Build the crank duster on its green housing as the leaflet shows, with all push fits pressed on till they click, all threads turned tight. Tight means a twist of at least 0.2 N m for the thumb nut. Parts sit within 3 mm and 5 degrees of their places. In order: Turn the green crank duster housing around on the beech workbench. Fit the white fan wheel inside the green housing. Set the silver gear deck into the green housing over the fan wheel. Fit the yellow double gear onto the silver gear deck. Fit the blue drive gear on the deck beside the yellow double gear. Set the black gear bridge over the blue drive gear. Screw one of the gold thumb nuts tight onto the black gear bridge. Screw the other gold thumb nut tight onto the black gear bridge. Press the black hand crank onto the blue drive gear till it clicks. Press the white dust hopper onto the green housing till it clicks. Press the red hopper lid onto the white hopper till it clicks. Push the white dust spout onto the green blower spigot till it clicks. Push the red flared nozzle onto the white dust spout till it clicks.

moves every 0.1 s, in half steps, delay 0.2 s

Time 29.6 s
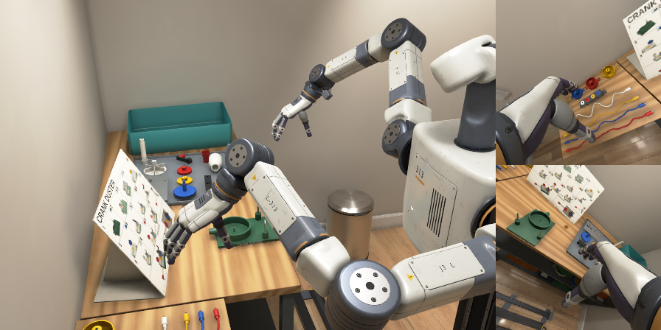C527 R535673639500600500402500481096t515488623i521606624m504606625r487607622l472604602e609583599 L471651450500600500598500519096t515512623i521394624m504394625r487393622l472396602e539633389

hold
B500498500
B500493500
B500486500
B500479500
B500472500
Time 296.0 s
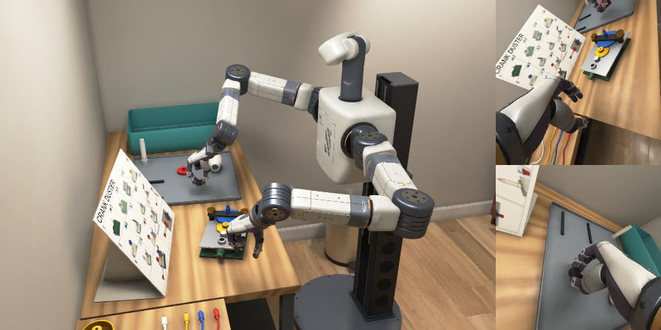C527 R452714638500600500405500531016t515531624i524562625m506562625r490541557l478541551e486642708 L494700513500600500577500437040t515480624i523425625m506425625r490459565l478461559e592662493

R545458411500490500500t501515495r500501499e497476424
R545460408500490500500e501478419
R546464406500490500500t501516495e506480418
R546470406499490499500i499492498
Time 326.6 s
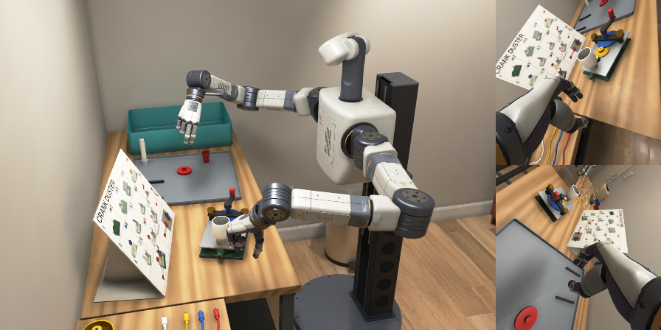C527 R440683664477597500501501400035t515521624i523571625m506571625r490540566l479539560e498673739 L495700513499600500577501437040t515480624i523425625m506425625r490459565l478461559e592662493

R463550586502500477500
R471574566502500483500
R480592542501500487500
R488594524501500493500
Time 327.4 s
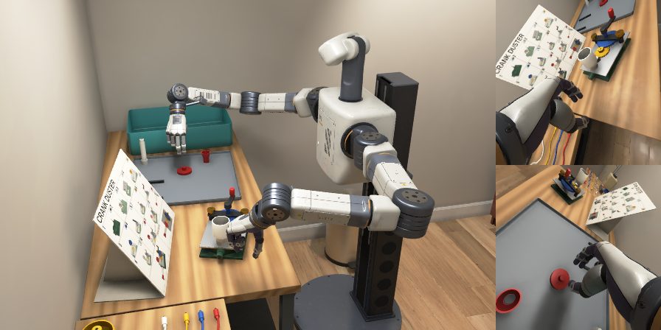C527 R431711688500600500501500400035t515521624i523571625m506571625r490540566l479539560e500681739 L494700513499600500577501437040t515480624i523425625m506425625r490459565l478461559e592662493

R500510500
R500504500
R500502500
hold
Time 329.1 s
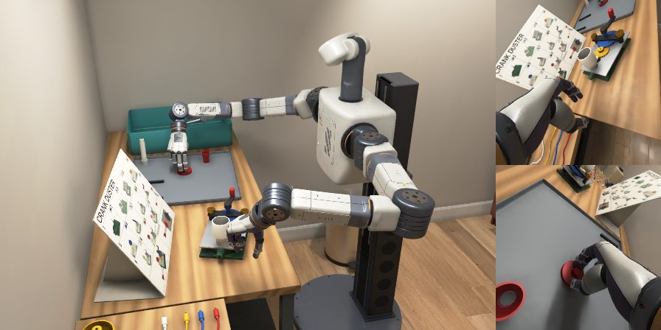C527 R430726688501600500502500400020t515529624i523565625m506564625r490540566l479539559e502686738 L495700513499600500577501437040t515480624i523425625m506425625r490459565l478461559e592662493

Ri499493499m500494498r500500497l501501497
R500500500r500500497
Rt501509497i500494498m500495499l500500498
Rt501511497i500493498m500494499r500500497l500500498
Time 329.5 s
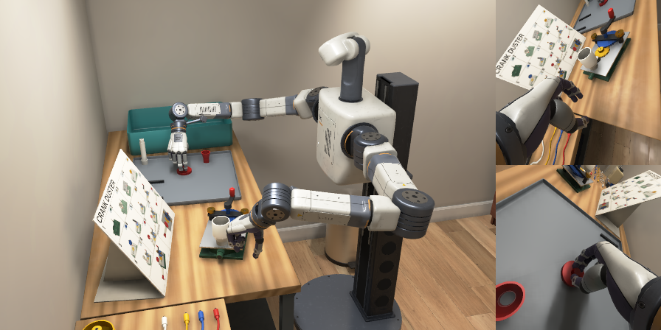C527 R430726688501600500502500400010t516535623i523560625m506560624r490540562l479540556e502686738 L494700513499600500577501437040t515480624i523425625m506425625r490459565l478461559e592662493

Rm500494498l500500498
Rr500501497l500501498
Rt501513496i498493498m500494498l500501498
R500498500
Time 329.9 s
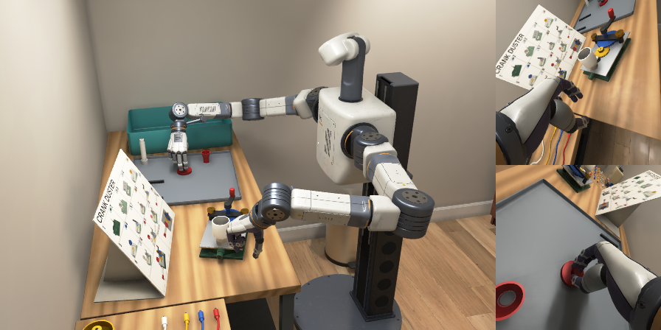C527 R430726688501600500502500400009t516535623i524559625m506559625r490540559l478540553e502686738 L494700513499600500577501437040t515480624i523425625m506425625r490459565l478461559e592662493

R503486494r500501498l500501498
R505472486
R511462461
R520460437m499493497r500502499
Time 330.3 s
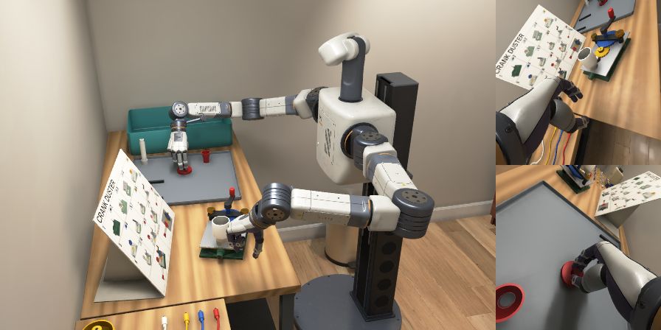C527 R431723687501600500502500400009t516535623i523560625m507559625r490541556l478541551e501685739 L494700513500600500577500437040t515480624i523425625m506425625r490459565l478461559e592662493

R527460418
R531458408
R532460407
R532462407
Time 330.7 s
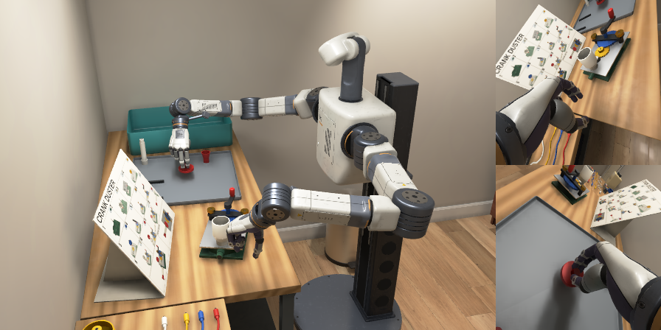C527 R436715671500600500502500400009t516535623i523560625m506559625r490543556l478542551e499684736 L494700513500600500577500437040t515480624i523425625m506425625r490459565l478461559e592662493

R532466407499498499500e478488468
R533468403e475488460
R532468401
R532472401
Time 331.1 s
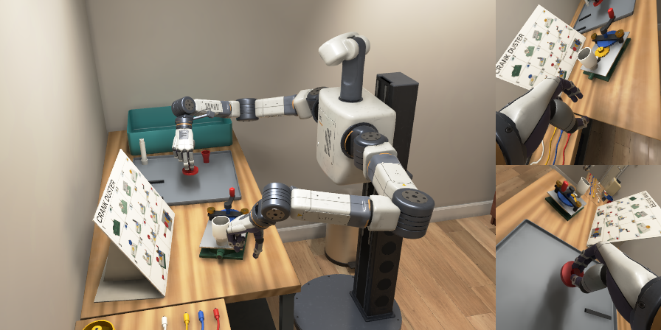C527 R443707651501600500503500400009t516535623i523560625m506559625r490543556l478542551e494682728 L494700513500600500577500437040t515480624i523425625m506425625r490459565l478461559e592662493

R532474404
R533476403
R533476403
R533478403
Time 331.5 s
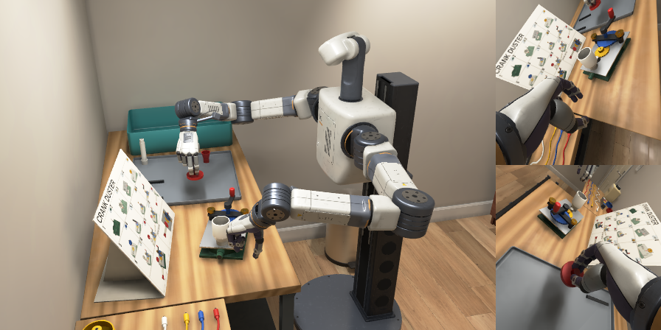C527 R449701629501600500503500400009t516535623i523560625m506559625r490543556l478542551e488681716 L494700513500600500577500437040t515480624i523425625m506425625r490459565l478461559e592661493

R533476403e481482433
R535478401497498500500e482480428
R532478401e486480427
R533482403
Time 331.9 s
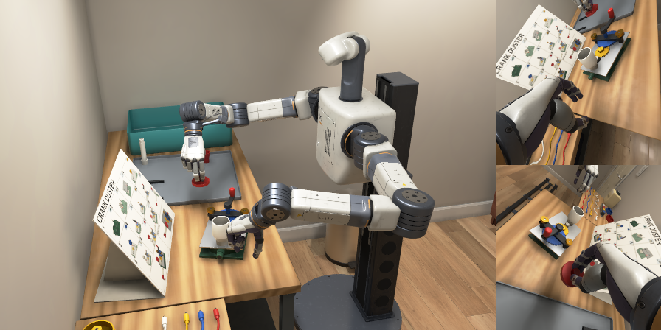C527 R456696608501600499504499400009t516535623i523560625m506559625r490543556l478542551e484678701 L494700513500600500577500437040t515480624i523425625m506425625r490459565l478461559e592662493

R532482401
R535484401
R535488401
R535492401
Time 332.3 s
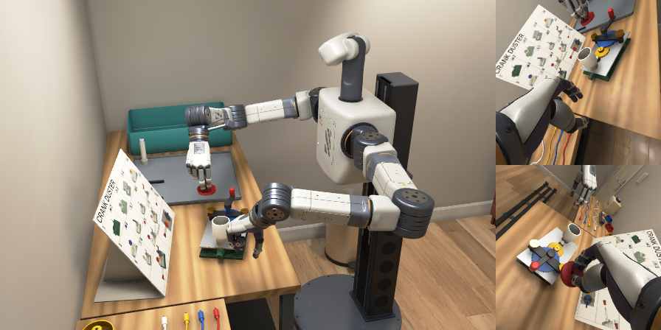C527 R463693587501600499504499400009t516535623i523560625m506559625r490543556l478542551e483674683 L494700513500600500577500437040t515480624i523425625m506425625r490459565l478461559e592662493

R533494400500498500500e514472412
R533498400e517458420
R531502408e519454430
R527510424497500500500e516456444
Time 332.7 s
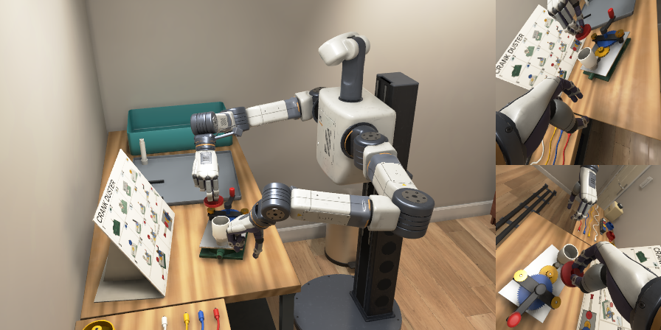C527 R471691565502600499505499400009t516535623i523560625m506559625r490543556l478542551e485668665 L494700513500600500577500437040t515480624i523425625m506425625r490459565l478461559e592662493

R515516451e512474467
R506518479e504490484
R503514494e500498497
R499508499e499492501 Le500500500
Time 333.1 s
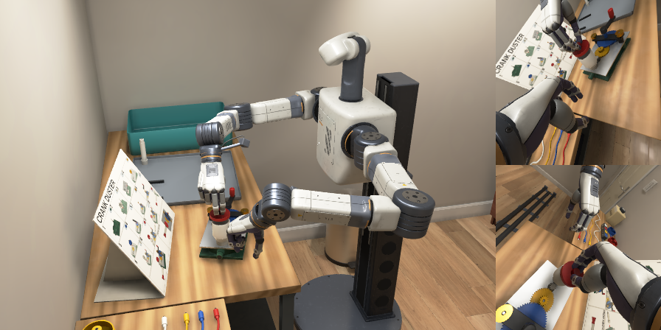C527 R475694553502600499505498400009t516535623i523560625m506559625r490543556l478542551e488662656 L495700513500600500577500437040t515480624i523425625m506425625r490459565l478461559e592662493

R499504501e497490503
Re500490503 Le500496500
R500502500
R500502500
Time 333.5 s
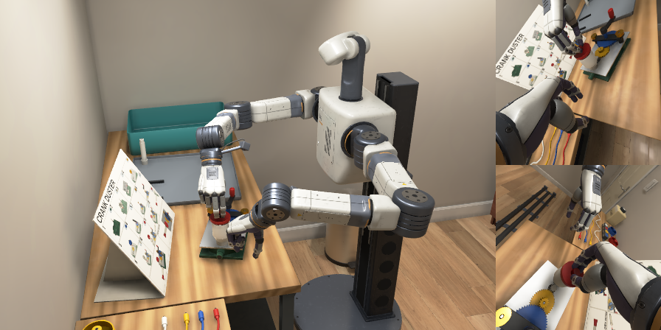C527 R474695553502600498505498400009t516535623i523560625m506559625r490543556l478542551e488660657 L494700513500600500577500437040t515480624i523425625m506425625r490459565l478461559e592661493

hold
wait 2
R501502501499500499500e499494507
R501506501e497492503
R500508500e499496501
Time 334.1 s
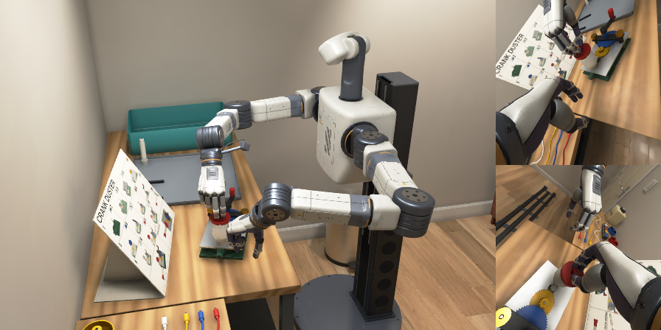C527 R474696553502600498505498400009t516535623i523560625m506559625r490543556l478542551e488659657 L495700513499600500577501437040t515480624i523425625m506425625r490459565l478461559e592662493

R501510499e500498503
R500512500e500502506
R499510499e500500500
R500510500t500512496i499492497
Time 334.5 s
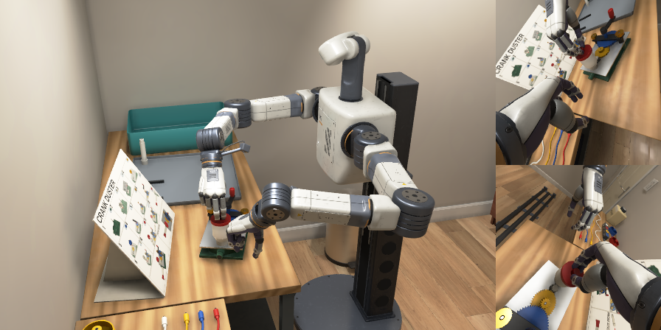C527 R475698553502600497505497400009t516535623i523560625m506559625r490543556l478542551e487659658 L495701513500600500577500437040t515480624i523425625m506425625r490459565l478461559e592662493

hold
R500500500 L500500500
hold
hold
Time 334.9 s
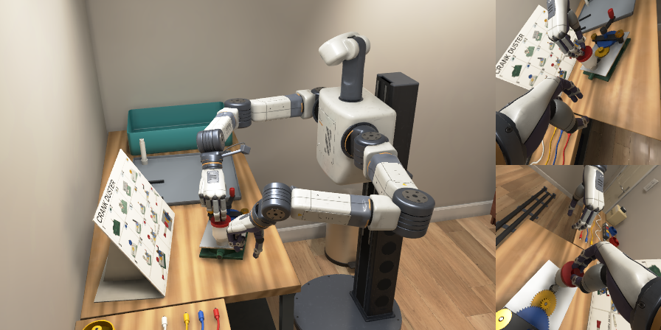C527 R475698553502600497505497400009t515535623i523559625m506559625r490543556l478542551e487659658 L495700513499600500577501437040t515480624i523425625m506425625r490459565l478461559e592662493

hold
hold
hold
R499502501t502522491i498487495m500489494r500500501l501500501
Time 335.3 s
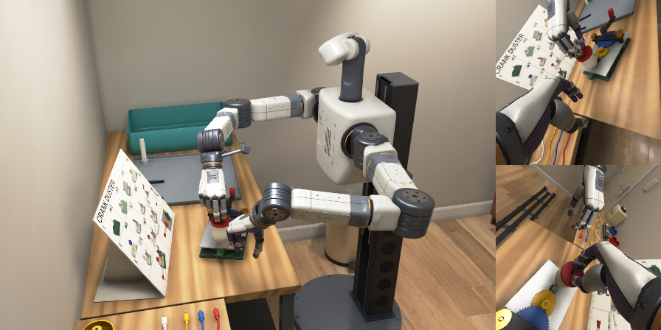C527 R475698553502600497505497400009t515535623i523559625m506559625r490543556l478542551e487659658 L495700513499600500577501437040t515480624i523425625m506425625r490459565l478461559e592662493

Rt505535482i497481492m499482491
R499506501t505538480i496479491m499481490
R499510501m501481490
R499514499i496476489r499500499
R500520497t499534481i500473489m501488493l500500499
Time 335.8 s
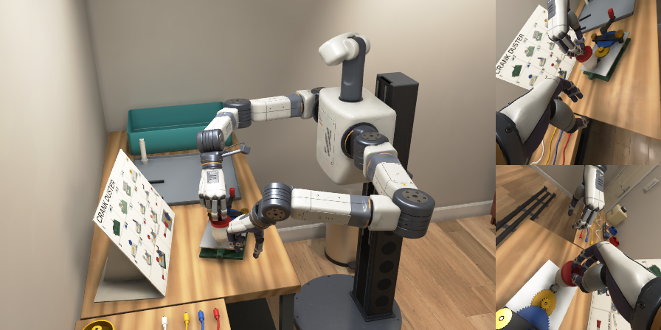C527 R474698553502600497505497400005t517538623i521562626m503554623r490543557l479542552e487659658 L495700513499600500577501437040t515480624i523425625m506425625r490459565l478461559e592662493

R500524497t497533481i500470486m502491494
R501526499501500499500t496533481i495471486m502498499
R498526496t501533480i493481491m501496497
hold
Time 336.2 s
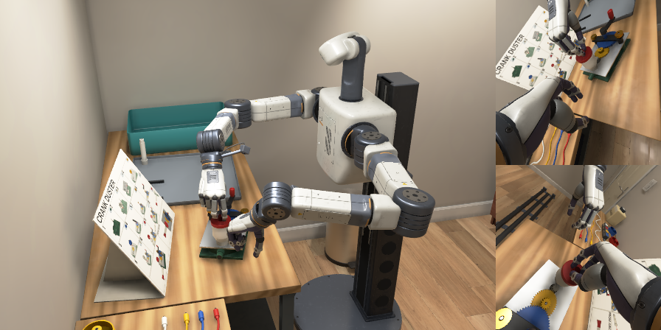C527 R474699554502600496505496400000t521541622i528558625m504546619r490543556l478542551e487660659 L495700513499600500577501437040t515480624i523425625m506425625r490459565l478461559e592661493

hold
hold
R501518493
R501512493
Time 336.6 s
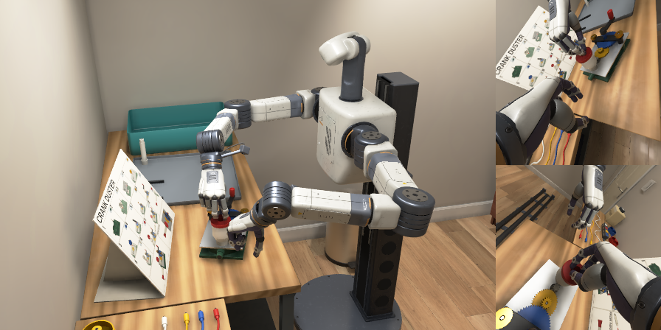C527 R474699554503600495504495400000t521541621i528556624m504545618r490543556l478542551e487660659 L495700513499600500577500437040t515480624i523425625m506425625r490459565l478461559e592662494

R500508492
R500502492
R500496492
R500492492t500533481i491482493m501493498
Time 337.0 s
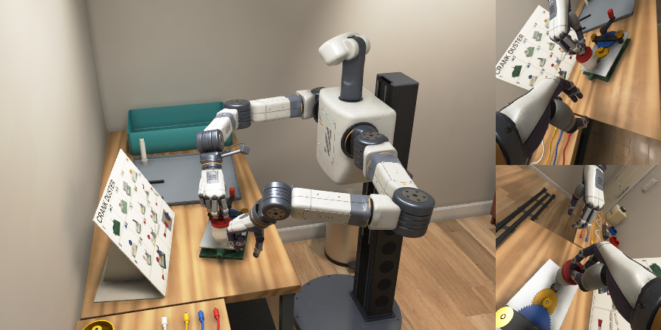C527 R474699554503600497505496400000t521542621i528555624m504545618r490543556l478542551e487660659 L495700513499600500577500437040t515480624i523425625m506425625r490459565l478461559e592662493

hold
Rt501533481i493481492
R497496492i497479490m500498499
Rm500497499
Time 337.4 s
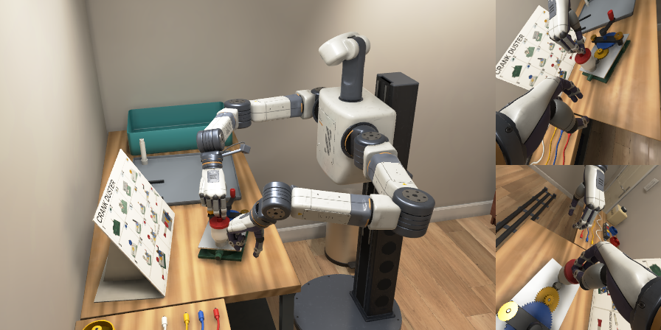C527 R475699554503600497505497400000t517548620i521555625m505540616r490543556l478542551e487659658 L495700513499600500577501437040t515480624i523425625m506425625r490459565l478461559e592662493

Rt504529482
R497496494i497478490
R497494494m500497498
Rt504530481i496478489m500496498
Ri495478489
